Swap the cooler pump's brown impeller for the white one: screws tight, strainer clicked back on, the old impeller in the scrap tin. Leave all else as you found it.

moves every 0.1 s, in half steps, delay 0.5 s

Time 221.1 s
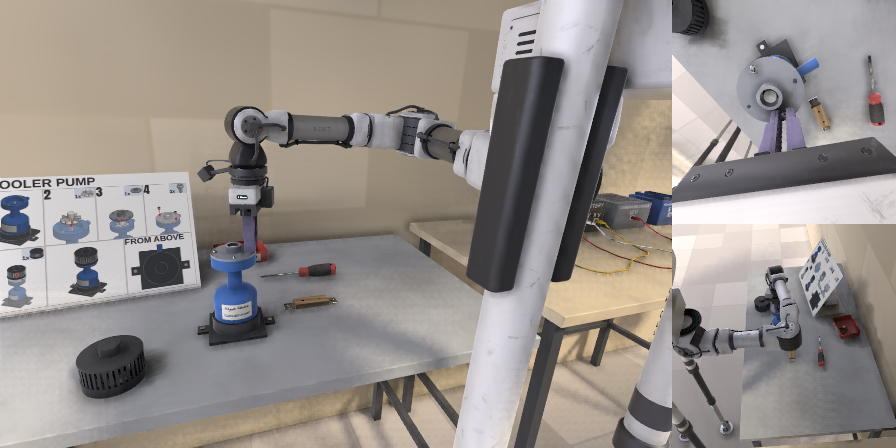C518 R461569419500600500508500600008e544513454

R500500500500624500500
R500500500500624500500
R500500500500622500500
R500500500500622500500
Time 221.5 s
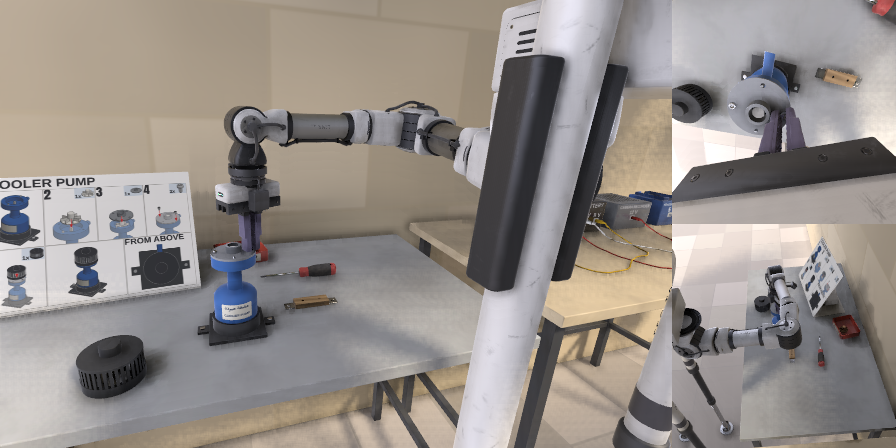C518 R461569419500600500579500561008e544511453

R500500500500622500500
R500500500500622500500
R500500500500622500500
R500500500500624500500e501488497
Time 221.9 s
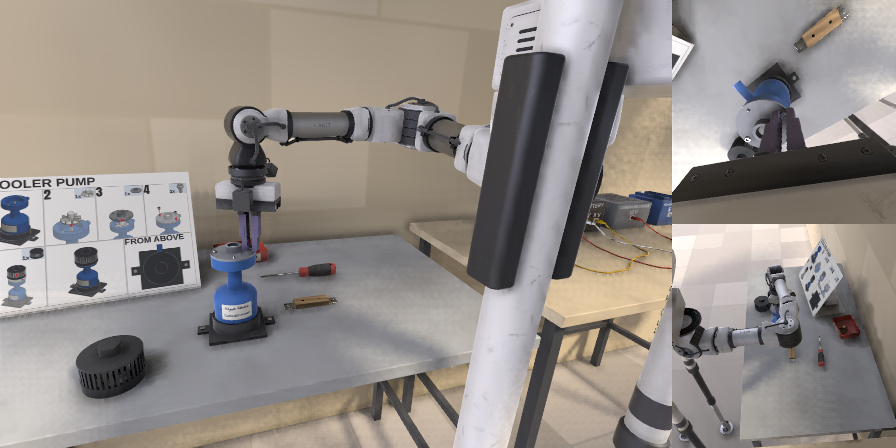C518 R461569419501600500598499480008e544509453

R500500500500624500500
R500500500500622500500
R500500500500622500500
R500500500500622500500
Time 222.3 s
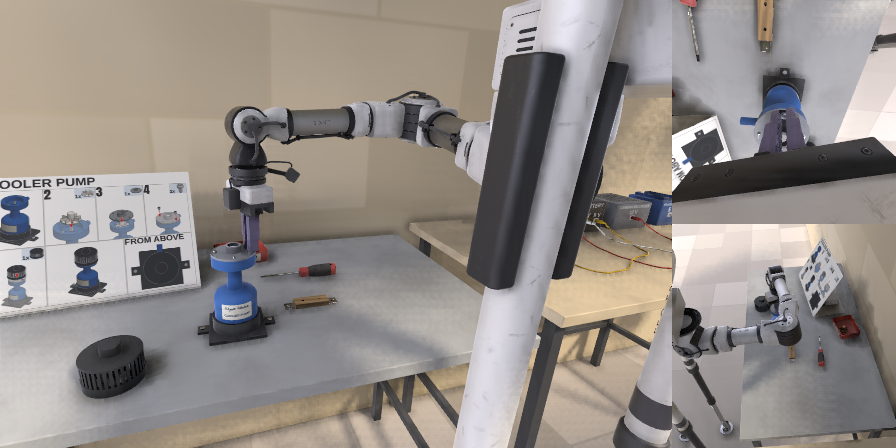C518 R461569419500600500550500413008e544506453

R500500500500624500500e498484496
R500500500499624498505
R500500500499622498500
R500500500501622497500
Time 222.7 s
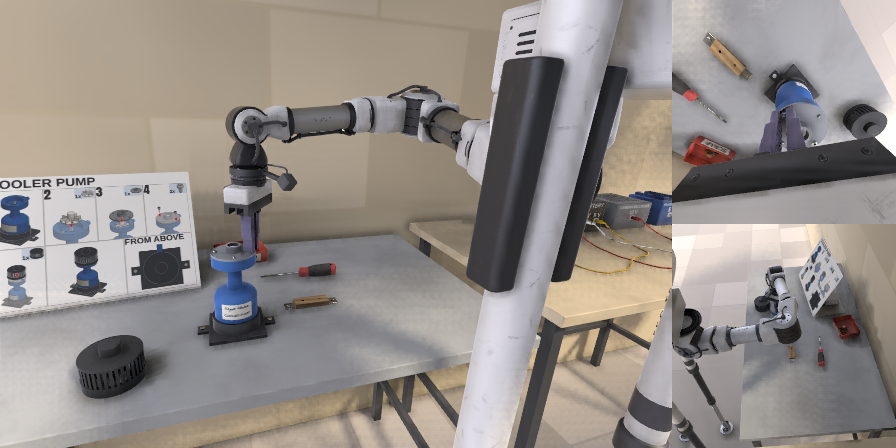C518 R461569419500600500468499405008e544503452

R500500500502622499500
R500500500500624500500
R500500500500616500514
R500500500500584500503
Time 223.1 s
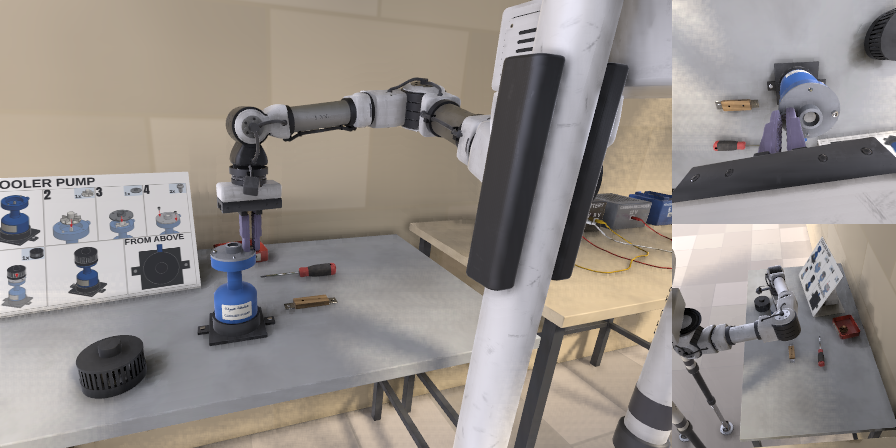C518 R461569419499600500407499462008e544499452

R500500500500546500500
R500500500500518500500
hold
hold
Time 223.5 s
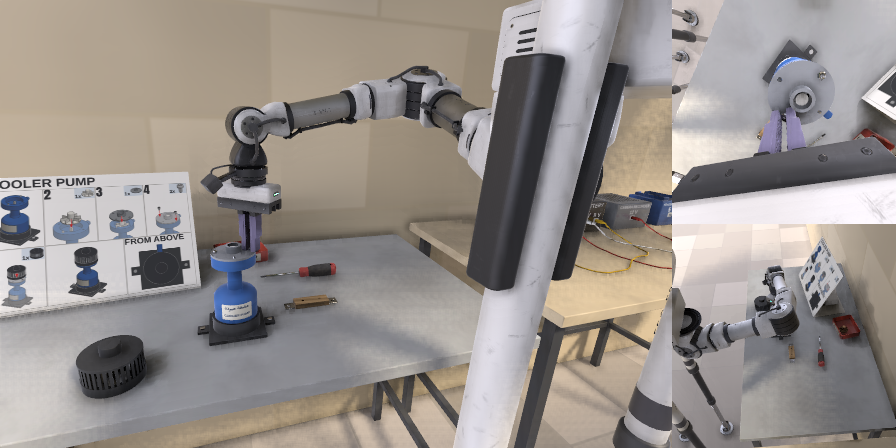C518 R461569419499600500410499544015e544493450

hold
hold
hold
R500484500500500500540e503502501
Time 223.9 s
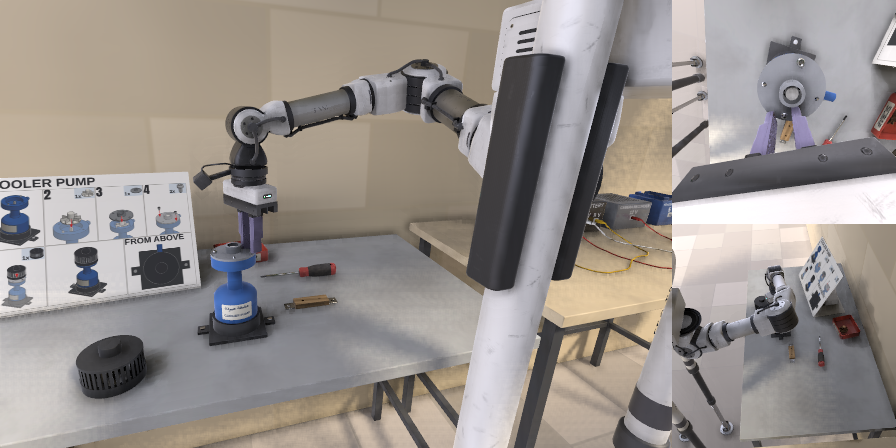C518 R461569419500600500428500569015e543490449

R498468505500498500540e506494499
R492464536502492499540
R485472571504484495540
R479500606511464492540
R474524627519444488540
R472540635527422488500
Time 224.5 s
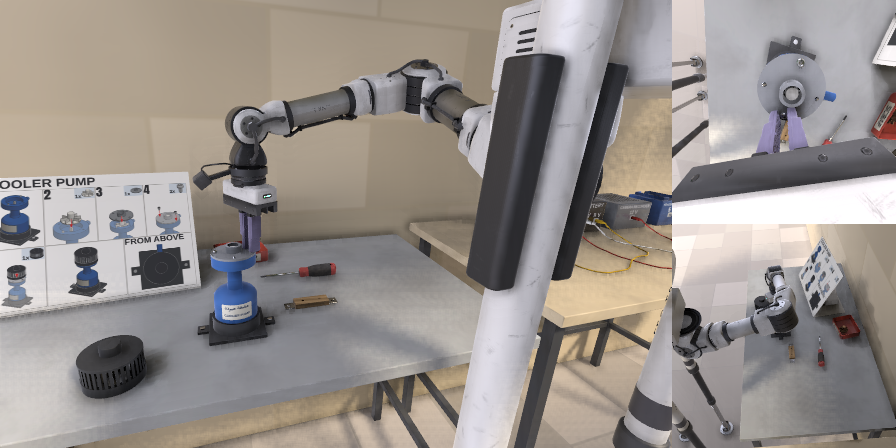C518 R461568419500600501428499569011e544490449

R470542636536406490500
R471544633541396496500
R475544628542392503500
R489546617541392510500
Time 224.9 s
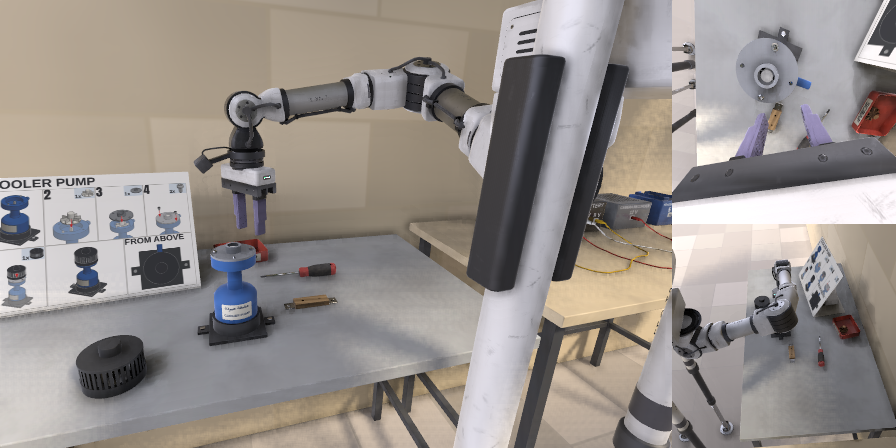C518 R459563431502600504420499560052e544490449

R507546603541392517500
R530546579534396523500
R550544555527404526500e650534514
R563540530521414527500e643530501
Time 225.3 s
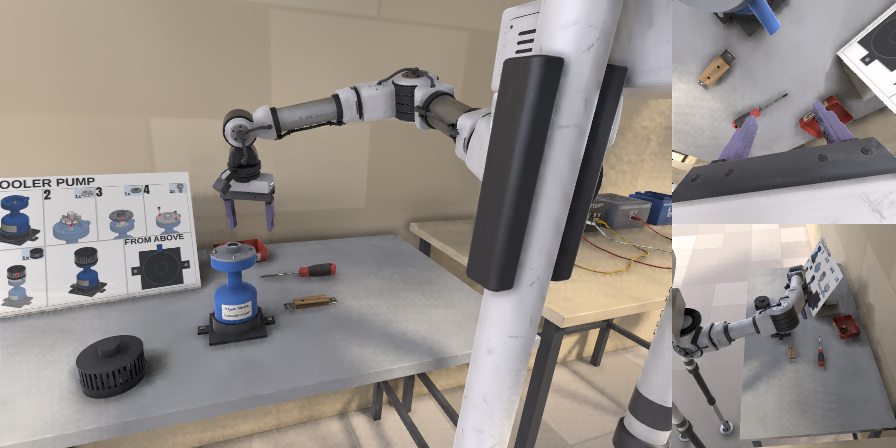C518 R453571458500596527400499503080e541495450

R566534510515420528500e621510490
R559524501510436524500e583488486
R547514500506456520500e554488487
R539512497503468514500e556526491
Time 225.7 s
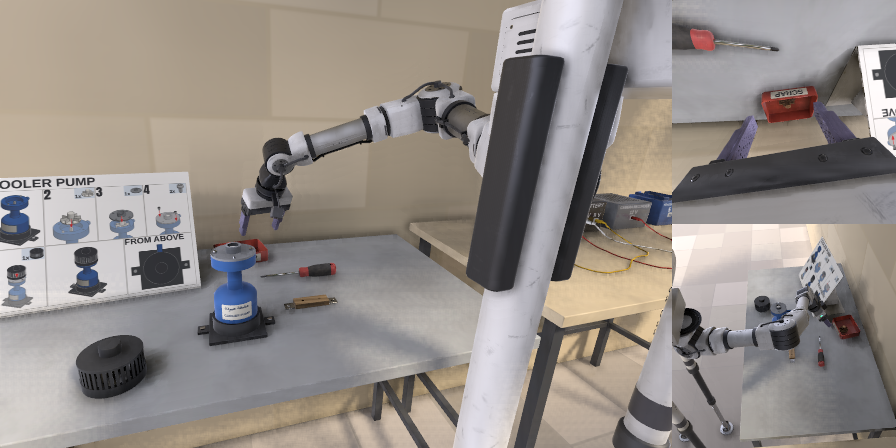C518 R454580479466585539424500435080e559500454

R538514498502472512500e572582491
R536514495501472511500e585622485
R546518494502468512500e590652469
R569528493501460515500e587666450
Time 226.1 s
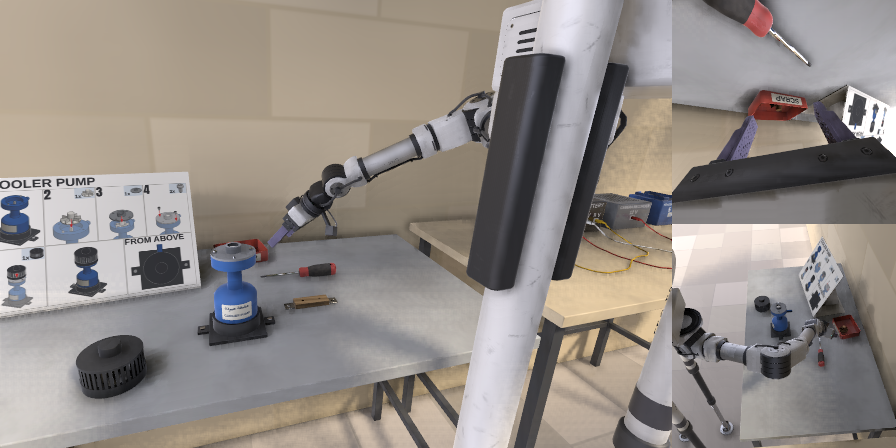C518 R466587483435573521469500405080e582502453

R588538492499454516500
R586544491499462514500
R568552491498476510500
R532556492500488504500
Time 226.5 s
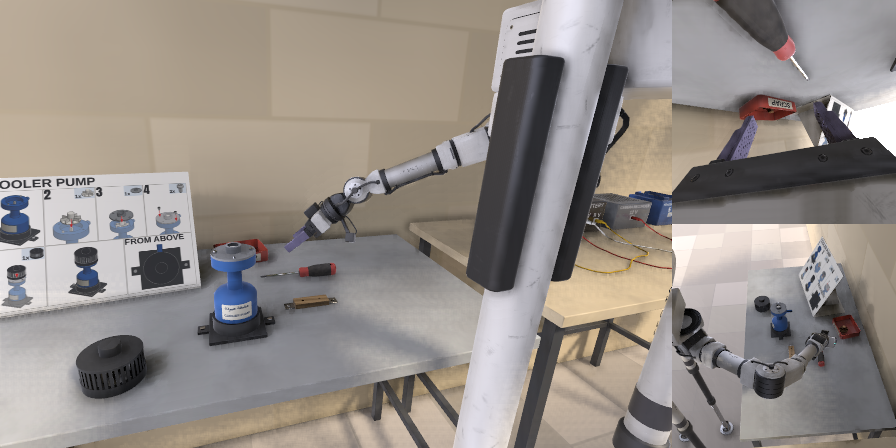C518 R474590482426567508489500401080e596515451

R499552494
R486534496
R492516497
hold
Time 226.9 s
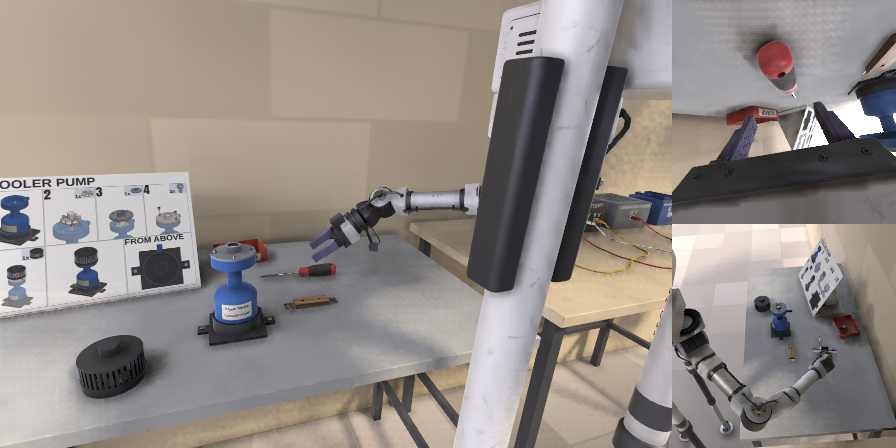C518 R490596481420559487516500401080e610544440

hold
hold
R495510498
R491516496500500500460
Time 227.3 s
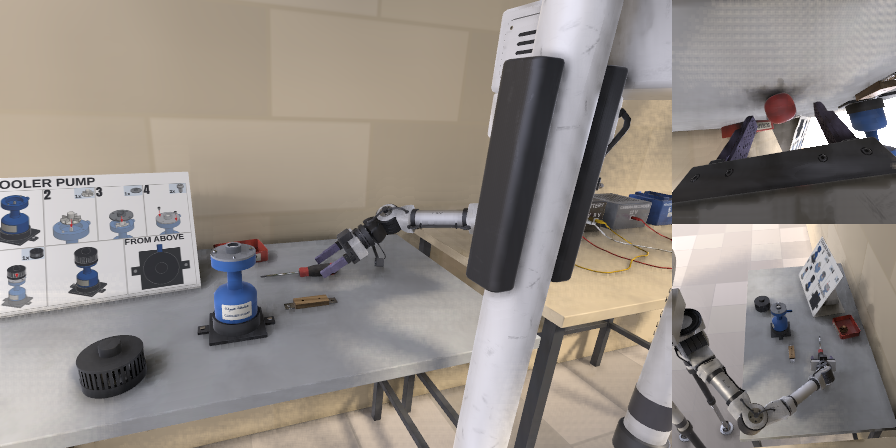C518 R492606479420557483521500402080e610552437

R491516496500500500460
R497506499500500500460
hold
hold
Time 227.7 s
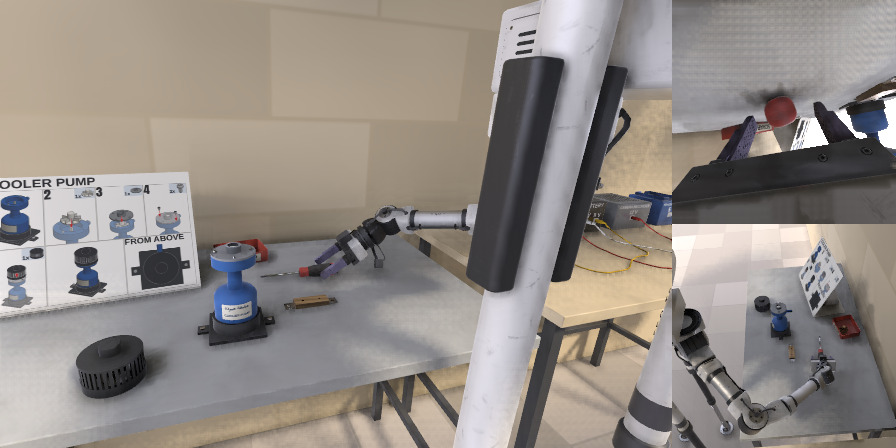C518 R492607479420557483521500402080e610552437

R500502500500500500460
R500502500500500500460
R498502501500500500461
hold
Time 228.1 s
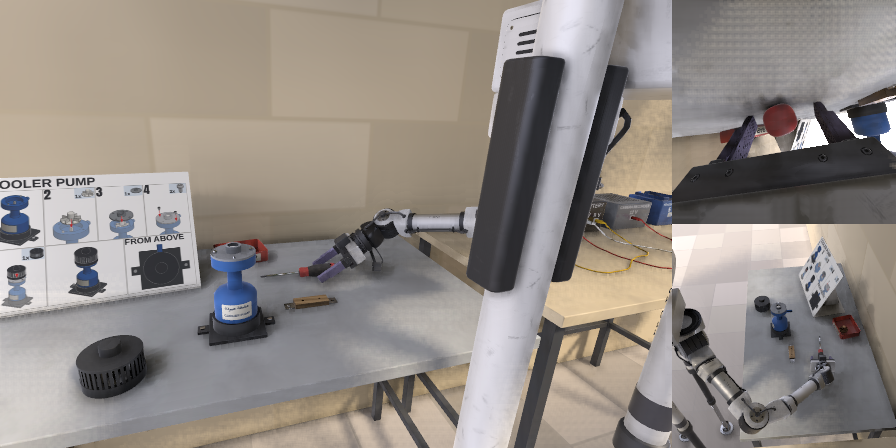C518 R491609479420557483521500402075e608554437

hold
R498500501
R498488501
R497468499
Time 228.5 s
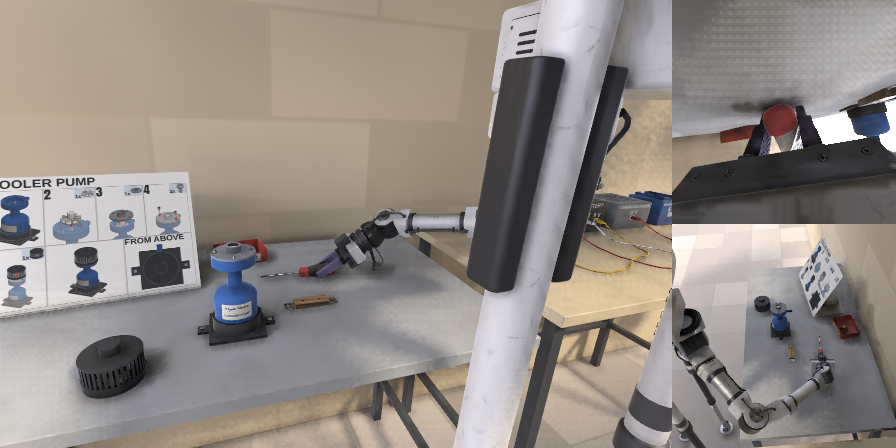C518 R491609479420557483521500402033e609554437

R496436493501498497500
R493410486501494493500
R485392472503486485500
R477386460507478478500
R474384450513468468500
R473386449516462462500
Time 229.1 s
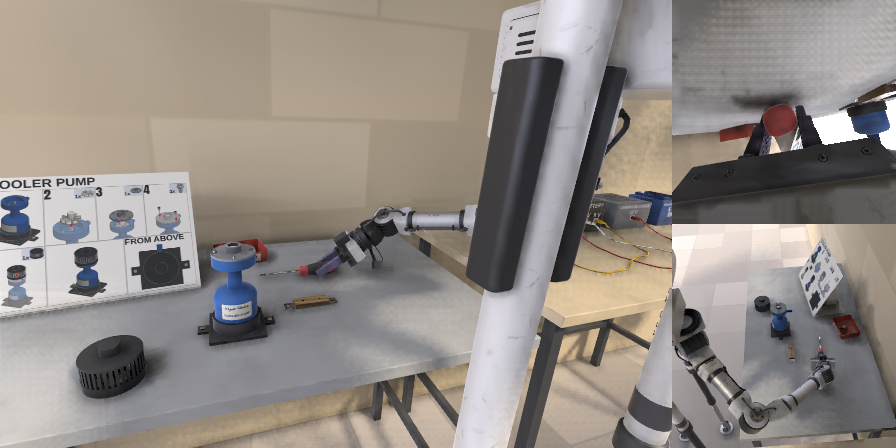C518 R491606479420557483521500402033e609552437

R476388450521456458500
R478390453526454455500
R479392457531450456500
R479396457537448458500
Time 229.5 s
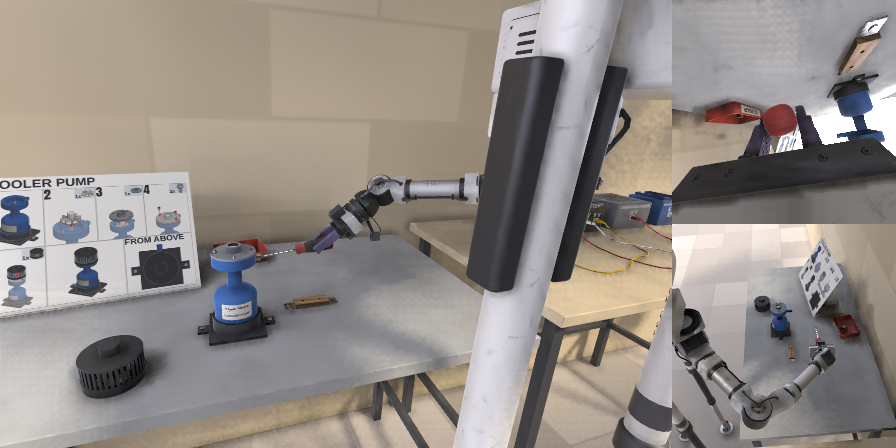C518 R488586474428566478529500404033e608534443

R476400454540448461500e396416496
R468402451546448462500e396458500
R460410446550446467500e393466495
R451418438553446472500e390458484
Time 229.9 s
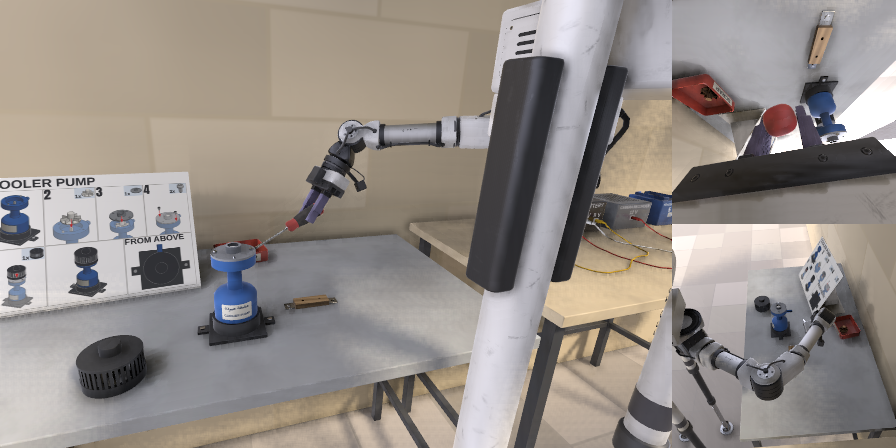C518 R483564464457586472555500417033e593506451

R440436425554448478500e389456475
R430452415552452484500e388454464
R424466407548456488500e387460458
R420468404541462492500e385480457
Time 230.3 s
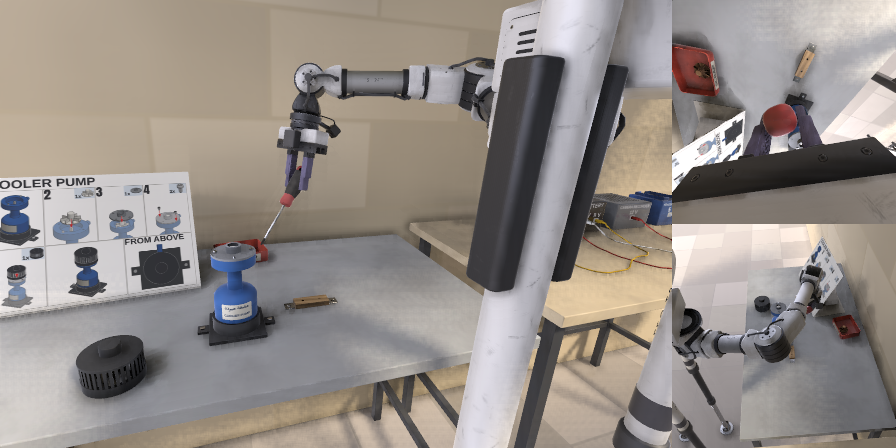C518 R478543455492599489581501442033e572488451

R422470403532470497500e392486453
R426476408524478499500e402484448
R440496425516486501500
R459516447507492501500
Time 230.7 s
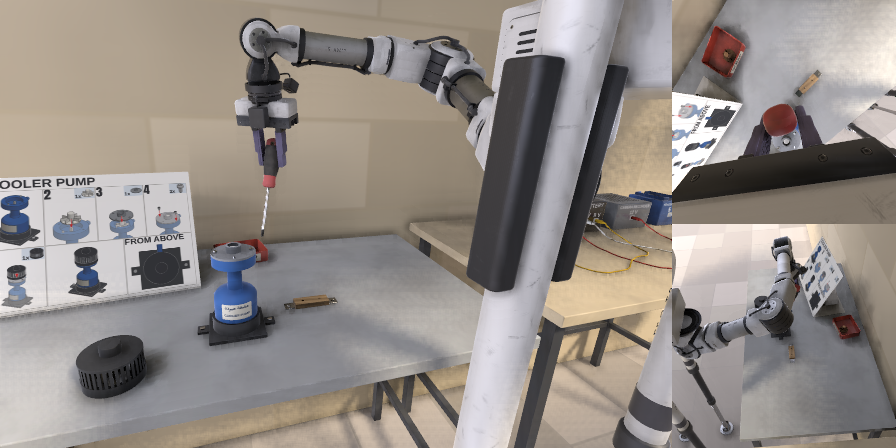C518 R467530441506596526597501475033e550480446

R480524474
R494516492
hold
hold
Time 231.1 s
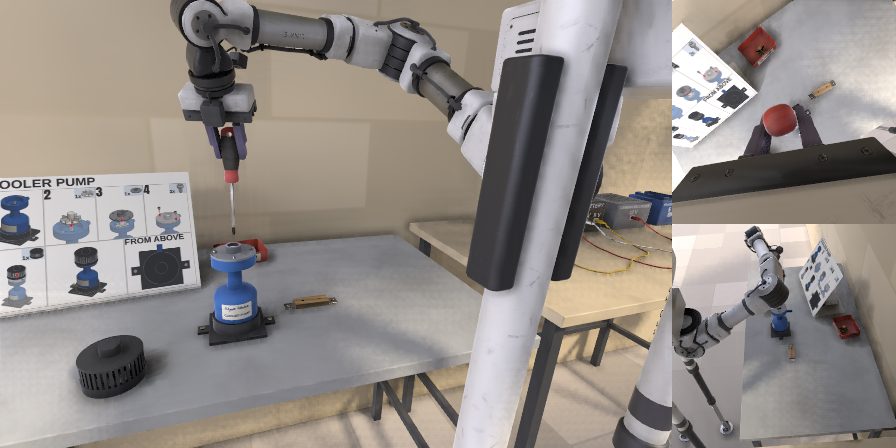C518 R451524422502587550600500497033e528475436

R500500500
hold
hold
R499508498502500499500
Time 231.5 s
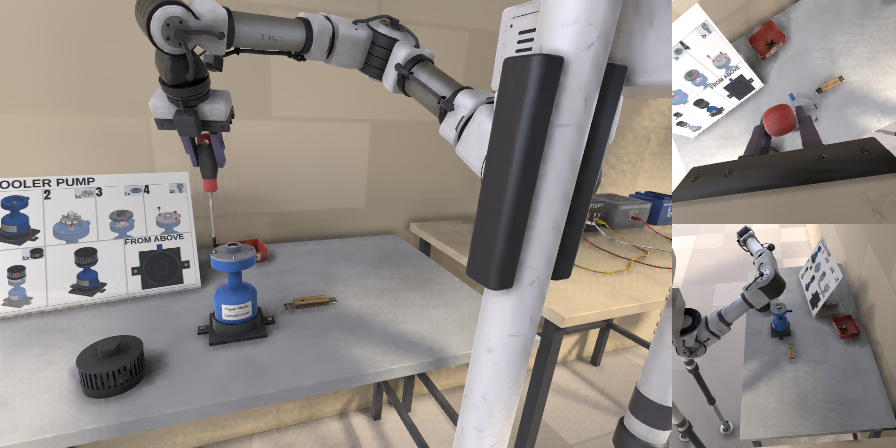C518 R445527415500585553600500500033e521476433

R496514497504500500500
R498518501
R500514504
R501512506
R499510503
R499510503
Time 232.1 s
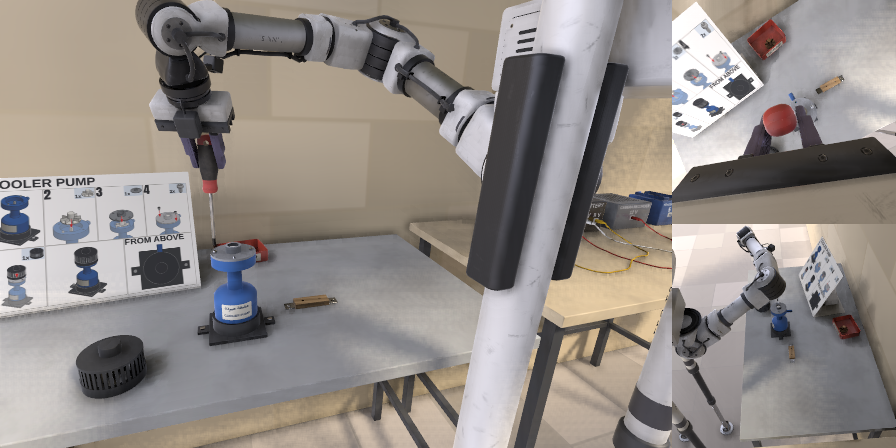C518 R445527415500585553600500500033e521476433

hold
hold
R500508500484500499500
R499508498466500500500
